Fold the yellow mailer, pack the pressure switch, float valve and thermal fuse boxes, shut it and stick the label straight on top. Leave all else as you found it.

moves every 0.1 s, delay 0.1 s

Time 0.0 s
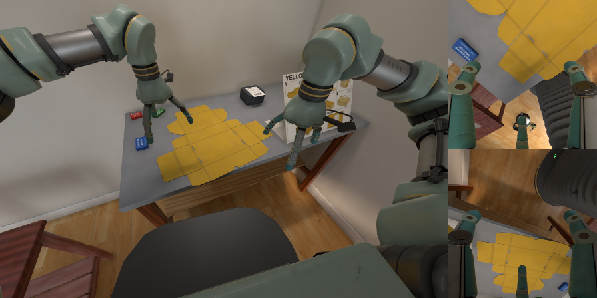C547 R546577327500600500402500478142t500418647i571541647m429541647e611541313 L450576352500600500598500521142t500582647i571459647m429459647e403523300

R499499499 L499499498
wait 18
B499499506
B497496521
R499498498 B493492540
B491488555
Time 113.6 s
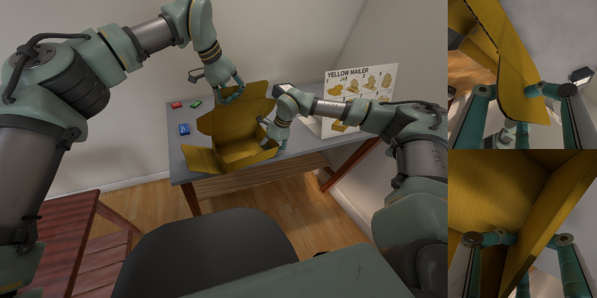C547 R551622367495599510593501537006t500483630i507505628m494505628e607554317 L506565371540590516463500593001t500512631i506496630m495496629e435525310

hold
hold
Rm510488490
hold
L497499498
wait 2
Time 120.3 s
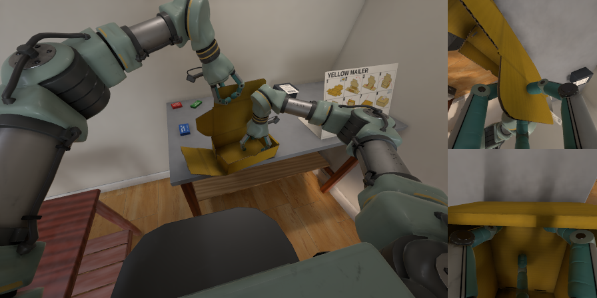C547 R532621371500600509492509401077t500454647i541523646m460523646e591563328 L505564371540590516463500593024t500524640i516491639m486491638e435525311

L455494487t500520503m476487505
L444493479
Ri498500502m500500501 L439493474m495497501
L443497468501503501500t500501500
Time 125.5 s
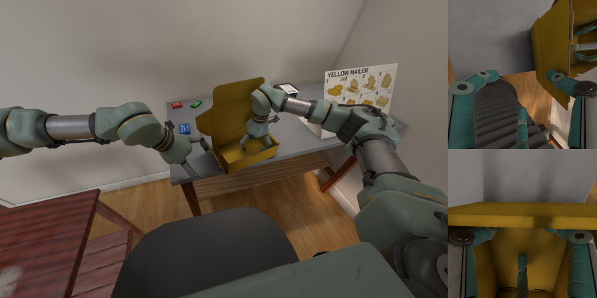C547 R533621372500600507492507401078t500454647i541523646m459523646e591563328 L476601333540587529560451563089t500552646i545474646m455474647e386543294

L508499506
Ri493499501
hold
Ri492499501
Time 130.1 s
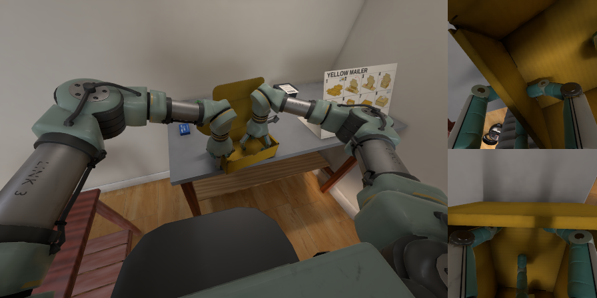C547 R533621372500600508492508401077t500454647i540523646m459523646e590563329 L494621349496599510591500542006t500515630i506494629m494494629e437539315

hold
Ri493500501m502502501
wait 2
L498503503t500492496i490507492m510507492
L498499503t500499500i499500500m501500500
L498482503t500502500i501499500m499499500
Ri493500502 L498463501t500503500i503499500m498499500
Rm502502501 L501445495t500504500i504498500m497498500
L506444488499500500500t500507500i509496501m491496501
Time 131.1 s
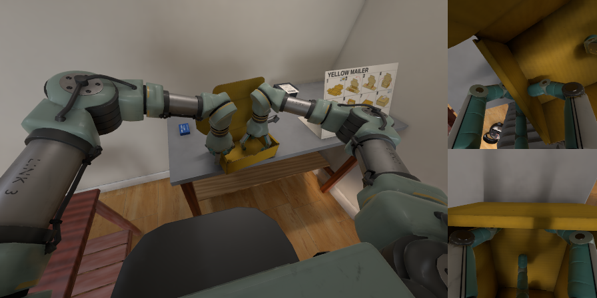C547 R532621372500600507492507401078t500454647i541525646m460524646e590563328 L493614349496599510591500542010t500518630i508493629m492493630e436536313

Ri492498501m502501501 L513462493496500498500t500506501i510496502m490496502
Rm502501501 L517485501493500497500t500502502m491497502
Rm502501501 L514505506i506499502
Ri493498501 L508513504t500499501
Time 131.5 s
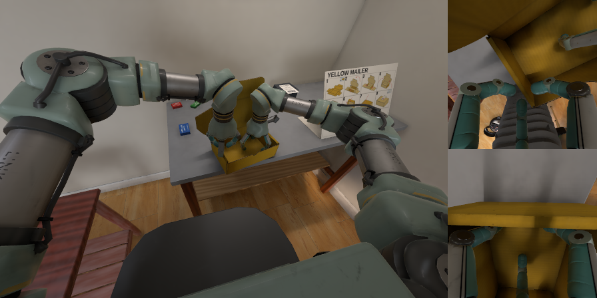C547 R533621372500600507492507401078t500454647i540524647m459524647e590563328 L498602348498600505591500542027t500523632i517489631m483489632e438527312

Rm503501501 L501514501
L499512499m499500501
L499510500
L499509500
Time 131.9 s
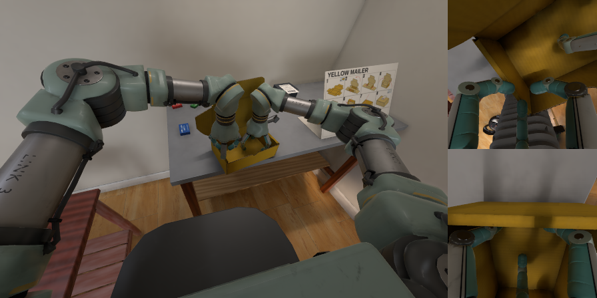C547 R532621372500600507492507401077t500454647i541523647m460523647e590563328 L499607348498600503591500542028t500523632i519489632m482489631e440531313

L499509500m498499502
Li500499501m498499503
Li500498502m497498504
Lm497498505
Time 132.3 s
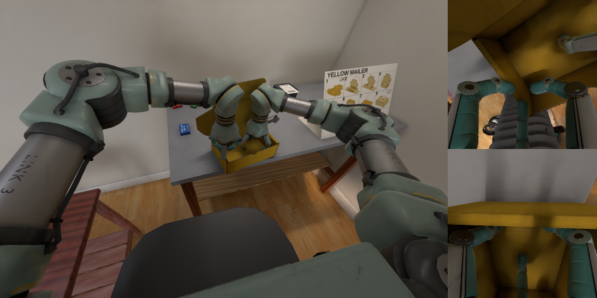C547 R532621372500600507491507401077t500454647i541523647m460523647e590563329 L499607348498600504591500542028t500523632i519490631m482490630e441532313

Li501498503
L498504499t500505500i505495503m492495505
Rm502502500 L493487491t500511503i515489508m482489510
L488470484500498499500t500514509i522485515m473484517
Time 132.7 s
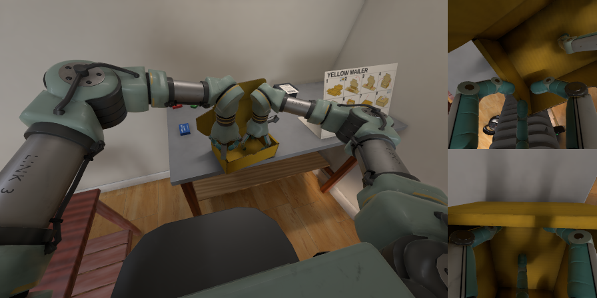C547 R532621372500600507491507401077t500454647i541523647m460523647e590563329 L499607348498600503591500542030t500525632i520489631m482489630e441532313

Ri492498500 L486467484499492498500t500518513i527483515m466480516
Rm503501500 L487475491499484496500i512494508m486492508
L488489497498479495500i502500502m501501501
L489493500499477494500i496504500m509505499
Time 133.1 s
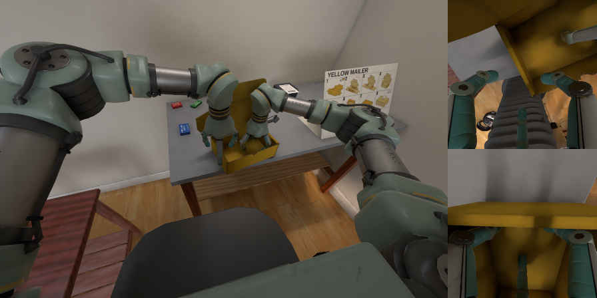C547 R533621372500600507491507401077t500454647i540523646m459523646e590563328 L495598344501600503585498552086t500544645i545473647m451472648e434525311

L489495500499477495500t500501500i496503499
Rm503501501 L489494500499476495500t500502500
L490494500499476495500m501501500
Ri492498501 L489494500499476494500
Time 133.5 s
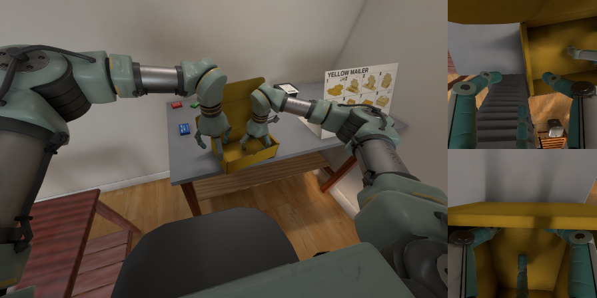C547 R533621372500600507491507401078t500454647i540524646m459523646e590563328 L491596344507600502564494576077t500546646i540477646m459476647e426526310

L489494500499477494500
L489494500499477495500
L490494500499477495500
Rm503501501 L490494499498477495500
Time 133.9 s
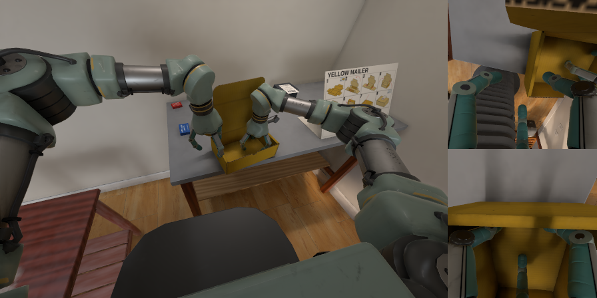C547 R533621372500600507491507401077t500454647i541523646m460523646e591563328 L488594344513599504540491591077t500547646i540477646m459477647e419527308

L489494500498477494500
L489494500498477494500
L489495500499477495500
Ri492498502 L490495499499477495500
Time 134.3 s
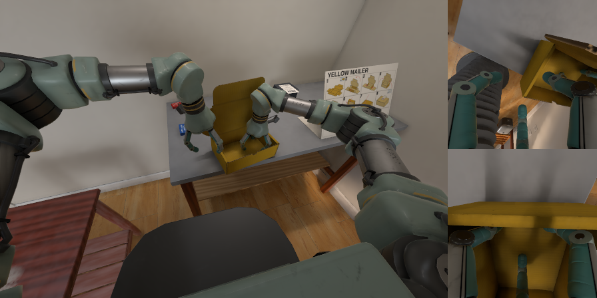C547 R533621372500600507492507401077t500454647i541523646m460523646e591563328 L484592344518598506512491599077t500547646i540477646m459477647e413528306

L490494499499477495500
L490494500499477495500
L490494500499477495500
L490494500499477495500
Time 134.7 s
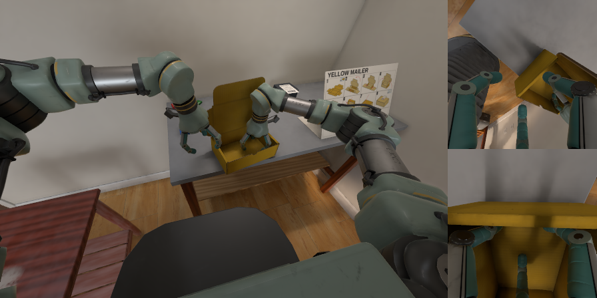C547 R533621372500600507491507401077t500454647i541523647m460523647e591563328 L482590344521597510487492599077t500547646i540477646m459477647e408529305

L490494500499477494500
Ri492498501 L490494500499476494500
L490495499498476495500
L490495501498477495500
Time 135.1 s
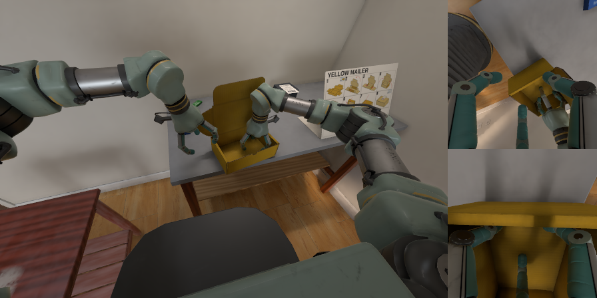C547 R533621372501600507491507401077t500454647i541523647m460523647e591563328 L478588344524596516456496590077t500547646i540477646m459477647e402530302

Ri492498500 L490496506498478495500
L490498516498478494500
L489503530498479493500
Rm503502501 L491507541497481493500e505512506
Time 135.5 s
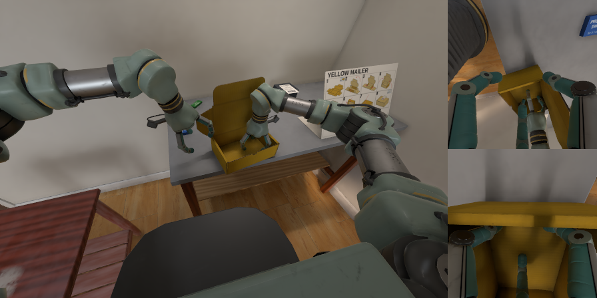C547 R533621372500600507491507401077t500454647i541523647m460523647e591563328 L475587348525595520436501577077t500547646i540477646m459477647e399531301

L503506537498487495500
L517504525
Ri491497500 L528501513
L530500505501499500500
